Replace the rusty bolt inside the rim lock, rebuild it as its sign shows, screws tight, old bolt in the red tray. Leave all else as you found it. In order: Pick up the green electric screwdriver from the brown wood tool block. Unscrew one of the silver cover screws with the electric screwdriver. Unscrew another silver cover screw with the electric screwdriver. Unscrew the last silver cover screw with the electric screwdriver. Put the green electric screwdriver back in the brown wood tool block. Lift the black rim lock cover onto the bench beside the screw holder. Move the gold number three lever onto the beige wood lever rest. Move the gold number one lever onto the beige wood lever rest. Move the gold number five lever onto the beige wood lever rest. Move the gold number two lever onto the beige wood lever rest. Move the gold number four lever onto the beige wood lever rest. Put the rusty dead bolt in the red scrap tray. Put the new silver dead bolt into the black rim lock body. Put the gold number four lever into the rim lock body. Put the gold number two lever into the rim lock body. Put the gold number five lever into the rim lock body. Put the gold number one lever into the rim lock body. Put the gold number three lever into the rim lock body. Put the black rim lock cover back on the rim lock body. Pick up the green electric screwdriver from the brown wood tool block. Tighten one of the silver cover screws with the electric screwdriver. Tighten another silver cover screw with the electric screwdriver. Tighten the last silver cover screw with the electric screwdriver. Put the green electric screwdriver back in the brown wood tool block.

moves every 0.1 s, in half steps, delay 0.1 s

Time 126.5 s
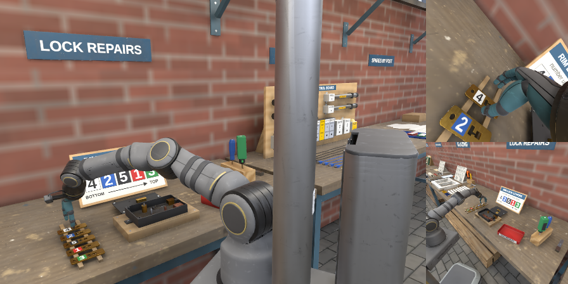C512 R380609475499600501442499582054t513506604i520572606m505572606e471549431

R585442516497542510500
R597464518497546510500
R601474520497548510500e559430500
R601480520495548509500
R601482520495550509500
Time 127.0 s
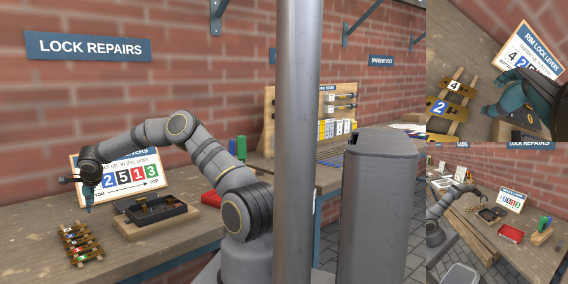C512 R397599478492600500469497595054t513506604i520572606m505572606e483531432

R599482519497550510500
R599482519497550510500
R599484519497548510500
R599486519498548508500t500501500m500499500
R598490516500548509500
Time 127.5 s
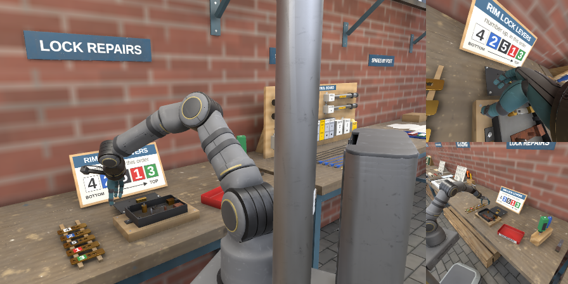C512 R418595482484599502504498600054t513506604i520572606m505572606e493520428

R598492516501550510500
R598494516504550509500e532470479
R598498516504550509500i500501500
R597500518504548509500i500499500
R597500518504548509500
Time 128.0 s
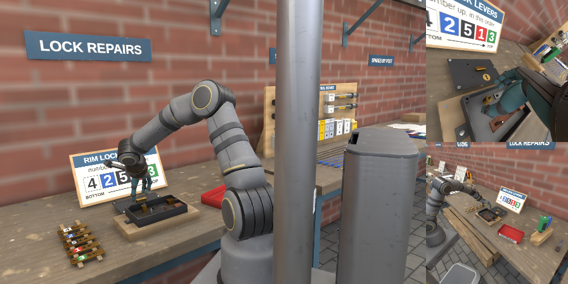C512 R438594486479597511538498592053t513506604i520572606m505572606e500513423

R595500517504548509500i500499500
R597500518505548507500i500501500
R595502517505548507500t500501500i501500500
R593506516505548507500
R585518516505544507500i500499500
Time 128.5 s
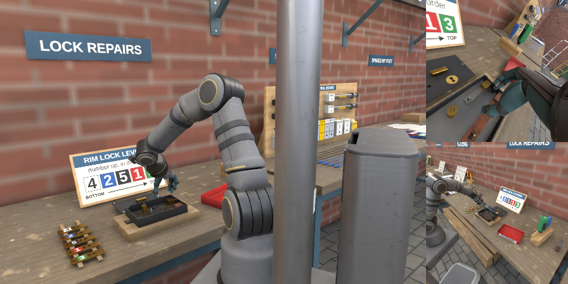C512 R458594490478595521567499574052t513507604i520572606m505572606e505509419

R569530512503536506500
R544532508503522504500
R521524502
R506512501
hold
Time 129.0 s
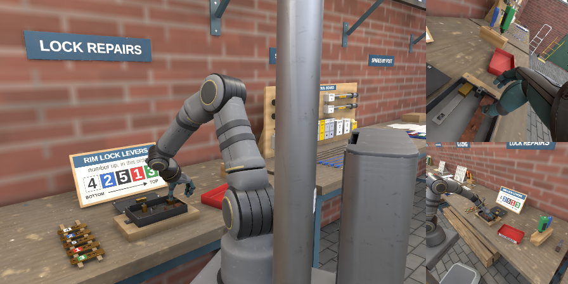C512 R469599492480594528581500559052t513507604i520571606m505572606e506509419

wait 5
R497500501
hold
hold
hold
R500518500500502500500i500501500
R500536500t500502500i500499500m500498500
R500546500t500505500m500497499e494518528
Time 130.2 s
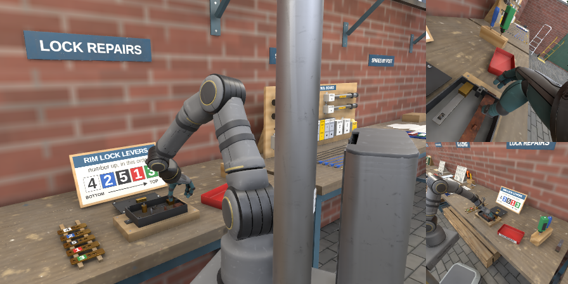C512 R469600492480594528581500559052t513507604i520571606m505572606e506509420

R499542502t500501500m500499500
R500528500
hold
hold
Rt500503500i500498500m500497500
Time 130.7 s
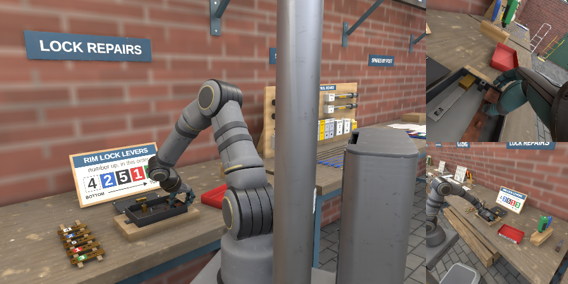C512 R469607492480594528581500559049t513509604i520570606m505570606e504512424

Rt500505500i500496500m500495500
Ri500496500m500495500
Rt500504500i500495500m500494500
Rt500504500i500495500m500494500
Rt500504500i500494500m500499500
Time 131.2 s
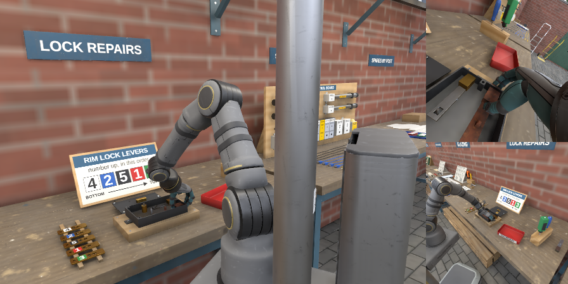C512 R469607492480594528581500559039t513513604i520566606m505565606e504512424

Rt500499500i500497500
Rt500507499i500497499m500495498
Rt501514497i499494498m500491497
Rt501520496i499491498m500489497
hold
Rt501519496i499490498
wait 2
R499480502
R499460502
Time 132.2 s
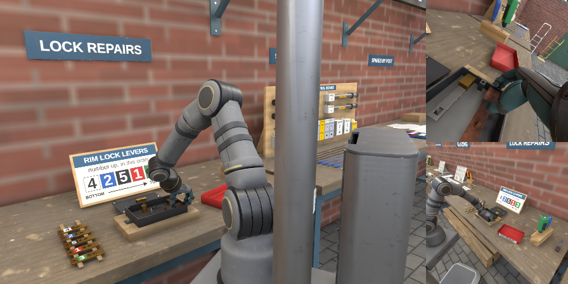C512 R469607492480594528581500559035t513515604i520562605m505562605e504512424

R499440502
R503432504
R521438520500496500500
R545450543500494500500
R571472566500490500500
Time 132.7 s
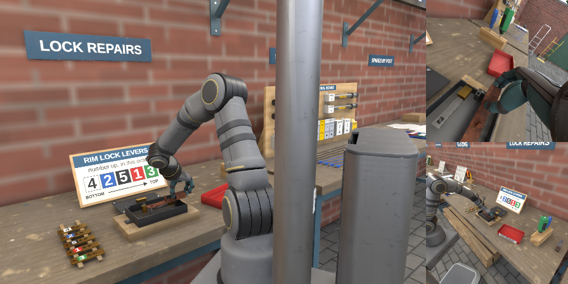C512 R470596493480594528580500559035t512515604i520562605m505562605e507509419

R590490582499490502500
R598502589499488502500
R602506593500488500500t503520495e538514532
R602508593500486500500e541520538
R602508593500488500500e544524542
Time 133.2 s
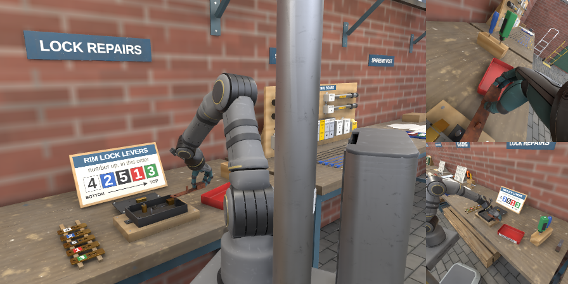C512 R488595510477594525575500566035t513515604i520562605m505562605e513509421

R600508592500488500500e543528543
R600508592502488501500e545534547
R600510592502488501500e549542549
R599514590502488501500e552550551
R584526577500490500500e547552548
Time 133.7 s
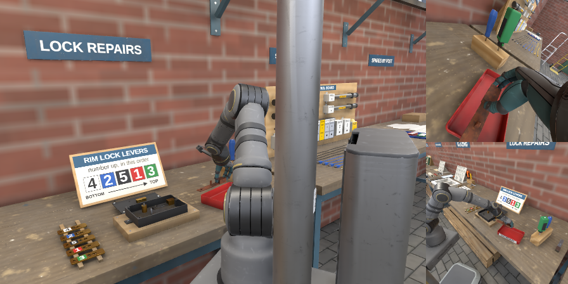C512 R509597529475594523569501572035t513515604i520562605m505562605e522515430

R565538557501492498500e536548542
R534536534
R515524515
hold
hold
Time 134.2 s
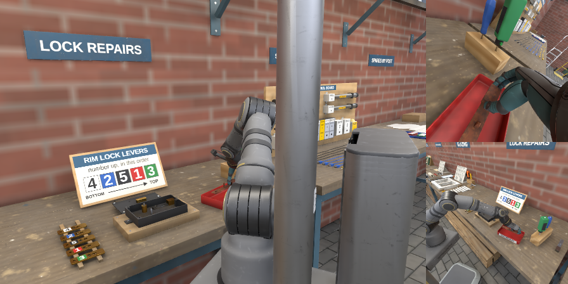C512 R520603539475594522566500575035t513515604i520562605m505562605e529524438

hold
R498498499
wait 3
R497512496495498502500
R497528496492498502500
R497546496492498502500
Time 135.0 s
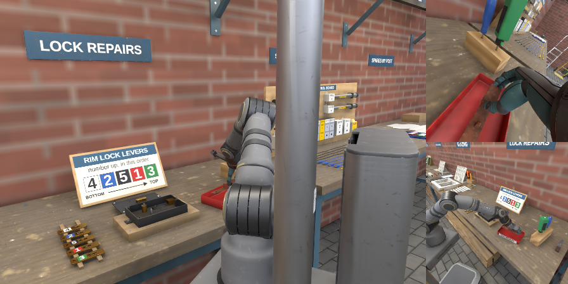C512 R520604539474594521566501575035t513515604i520562605m505562605e529524438

R498552499
R498548499
R499536497
R498520499
hold
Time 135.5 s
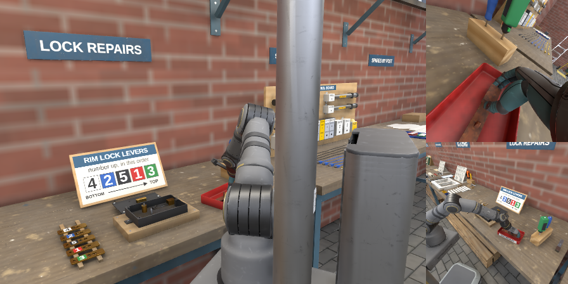C512 R520614538473595518565504576035t513515604i520562605m505562605e529528442

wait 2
R498500499t501515497i500493499m499493498
Rt500505500i500498500m500497500
Rt500499500i500501500m500501500
Rt500499500i500501500m500501500
Rt500499500i500502500m500502500
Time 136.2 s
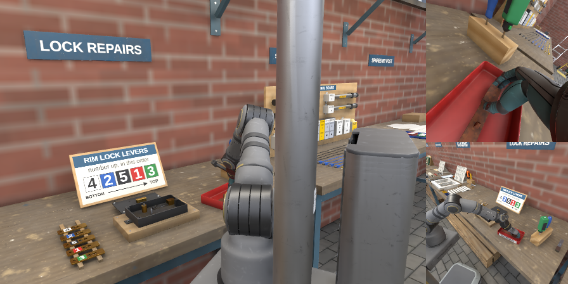C512 R520615538473595519565504576037t513513605i520563605m505563606e528529442

Rt500498500i500503500m500502500
Rt500498500m500503500
hold
R500492500
R500462500t500501500i500501500
R501426498499498497500t500501500
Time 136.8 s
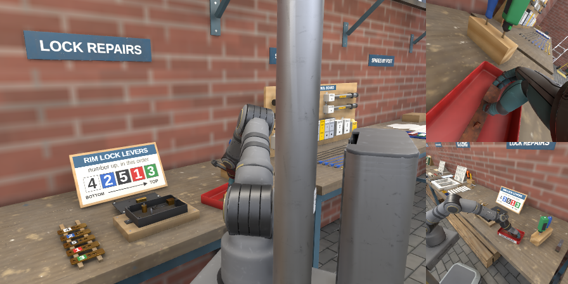C512 R520614538473595518565504576043t513511605i520566605m505567606e528529442

R504404493498488495500
R509406487497476489500
R515426481495466484500
R519448476493458480500e540480467
R519462474493454478500e543488471
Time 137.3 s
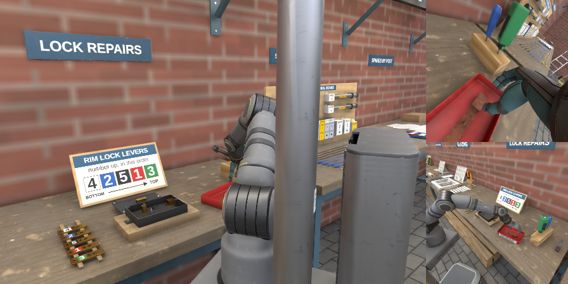C512 R522598536477597513555501584043t513511605i520567605m505567606e532522436

R520468475493454478500
R519470474493454478500
R519470474493454480500
R519472474491452479500
R519472474493454480500
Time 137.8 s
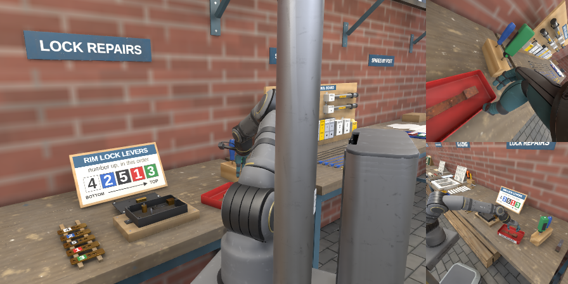C512 R526591530490599503525499597043t513511605i520567605m505567606e540520430

R517476477494460481500
R512480482497468485500
R507488490497480489500
hold
R500498500
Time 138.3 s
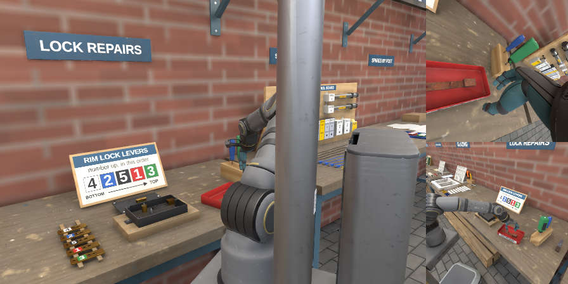C512 R530587526501600499501501600043t513511605i520567605m505567606e545519426

hold
hold
B499497500
B498489500
B496477500
B494463500
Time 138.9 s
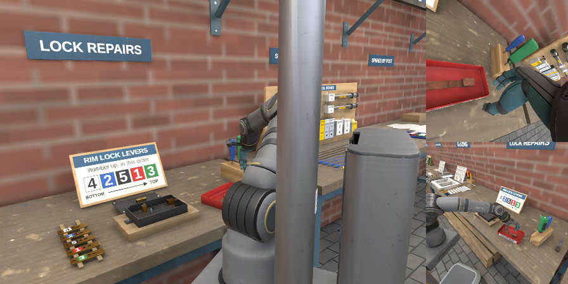C512 R531586528502600498500502600043t513511605i520567605m505567606e546519427

B492452500
B491443500
B490437500
B489432500
B488430500
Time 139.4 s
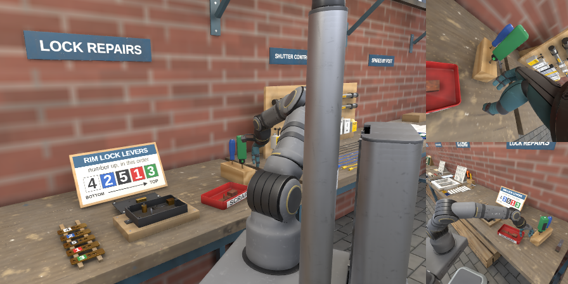C512 R548587549502600498500502600043t513511605i520567605m505567606e561519446

B488431500
B489436500
B491442500
B492451500
B494461500
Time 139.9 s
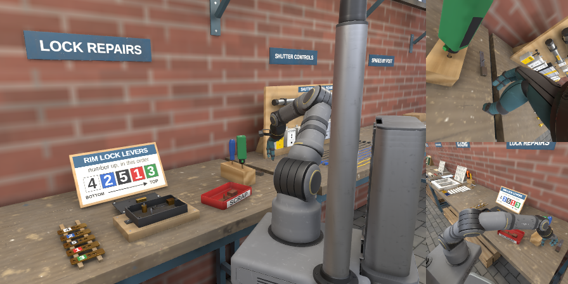C512 R568587575501600498500502600043t513511605i520567605m505567606e582519473

B495473500
B498486500
R495498497500500500500
hold
hold
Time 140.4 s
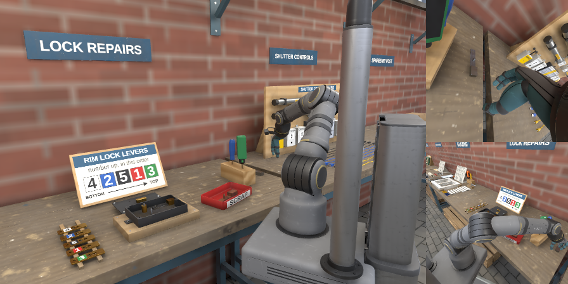C512 R574587582501600498500502600043t513511605i520567605m505567606e590519482

hold
hold
hold
R489506512503490495500t500499500i500501500m500501500
R480514525503478490500i500502500
R470522538506466485500m500501500
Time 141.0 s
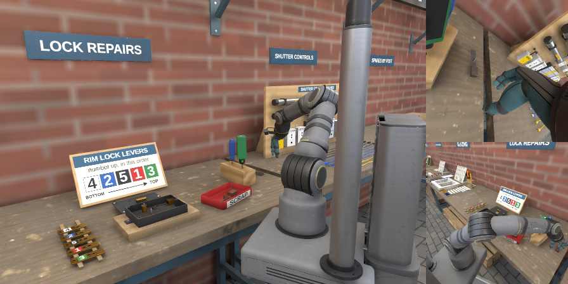C512 R574587582502600498499502600043t513511605i520567605m505567606e590520483

R464528546508458481500t500498500m500502500
R462530550509454480500i500501500
R459530551511454479500t500498500i500501500
R461530552510454481500i500501500
R461530552511454479500i500502500m500501500
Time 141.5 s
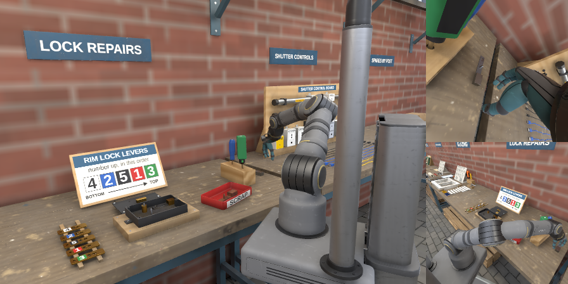C512 R567592592514599505471499596047t513509605i520569605m505569606e590528491

R461532552509454480500t500499500
R462534550509454480500t500499500m500502500
R465546545508460481500t500499500
R474556536508468486500
R481548522506480489500
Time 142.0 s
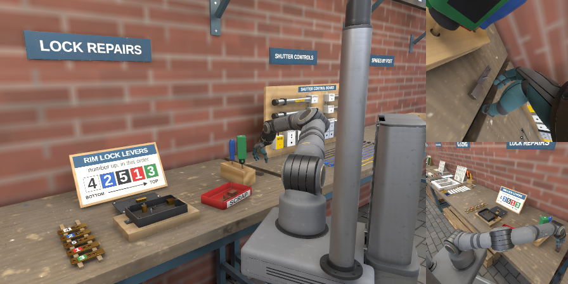C512 R560599603524595518442499581050t513508605i520571605m505571606e587540500

R492532511
R496514503
hold
hold
hold
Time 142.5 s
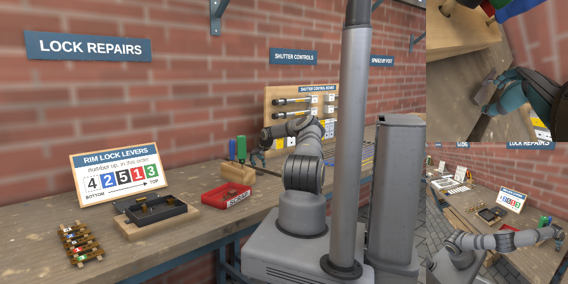C512 R558606606526594522435500576051t513508605i520571605m505571606e585546503

hold
R499524502m500499500
R500550504499502502500t500501500i500499500
R499560506e499536511
R498548504m500499500e501528507
R497528501e503518504
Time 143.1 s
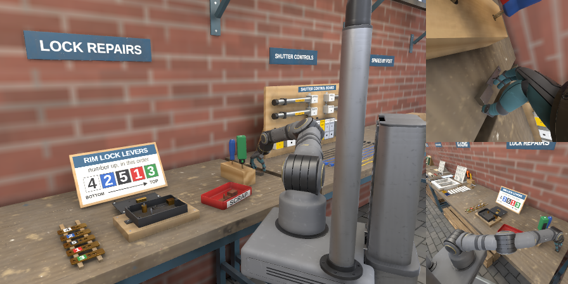C512 R558612606526594522436500577050t513508605i520570605m505571606e585549504

hold
hold
Rt500502500i500497500m500497500
Rt500505500i500495500m500495500
Rm500495500
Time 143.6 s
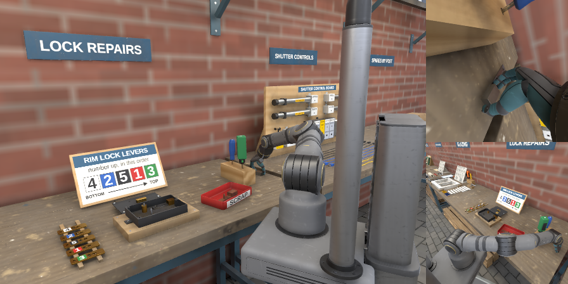C512 R558615607526594522436500577048t513509605i520570605m505569606e585551505

Rt500504500i500495500m500494500
Rt500504500i500495500m500494500
Rt500499500m500494500
Ri500495500m500500499
hold
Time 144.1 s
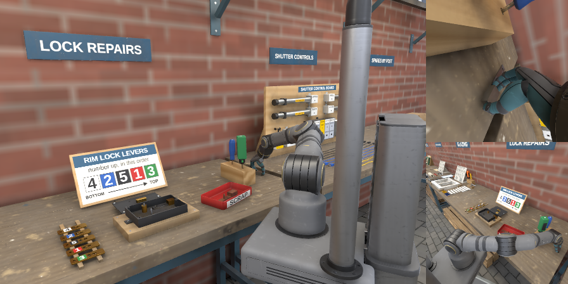C512 R558615607526594522436499577039t512511605i519564605m505562606e585551505

Ri501495500
hold
Ri501495500
Ri500495500
Ri500495500
Rt501504500i500498500m500499500
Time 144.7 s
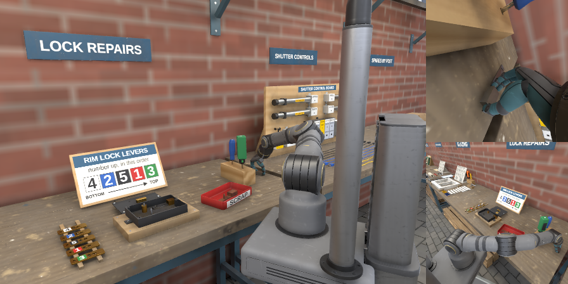C512 R558615607526594522436499577039t512509605i520559606m505563605e585551505

Rt501513499i499496499m500496500
Rt502520497i499492498m500493498
Rt502521496i499490497m500493498
Rt502521496i499487497m500491498
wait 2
R498470499t502521496
R498438499
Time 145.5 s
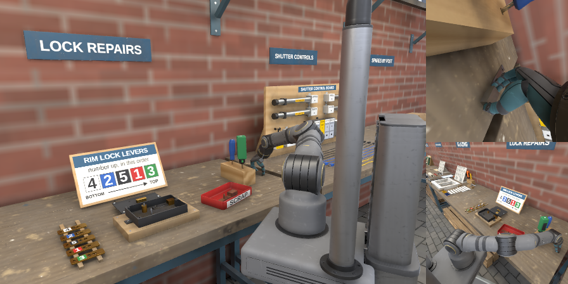C512 R558615607526594522436499577035t512512605i520559606m506560605e585551505

R501406498t501518497i499489498m499493498
R505392491t502520496i499488497m499492497
R511384483t502521496
R516376475
R521368466e522440459
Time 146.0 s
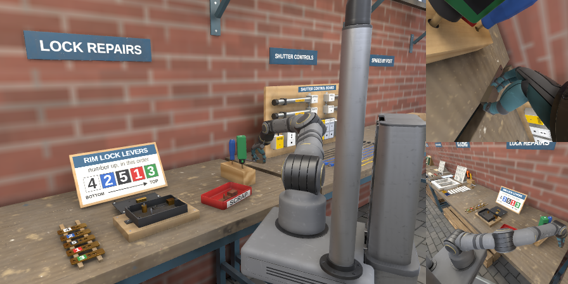C512 R560596605526594522436500577035t512512605i521559606m506560605e586543502

R526364460e524442456
R531364455e521444452
R532364454e517446452
R533364452e511450454
R531364451e506454455
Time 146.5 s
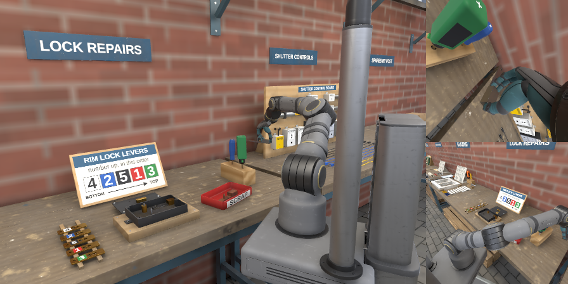C512 R565569597526594522436500577035t512512605i521559606m506560605e590531493

R524368443500498500500e504456454
R511376433500492500500
R489396415500484500500
R464418399500474500500
R438450387500466500500
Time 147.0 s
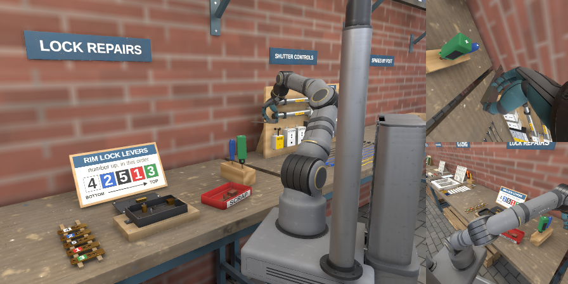C512 R568544583525594523432500573035t512512605i521559606m506560605e592521483

R422474383500462500500e528470418
R413492383500460500500
R411498382499458502500
R411500382497458501500
R410500384497458501500
